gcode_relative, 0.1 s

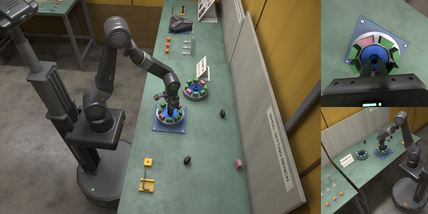R 461 102 943, 0 0 -100, -55 83 0, 21. Base. Camera 508 -704 1949, -8 63 -77, 99 13 0

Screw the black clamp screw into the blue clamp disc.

G91 G1 X0.3 Y0.2 Z0.2 A0.0 B0.0 C0.0 S20.4
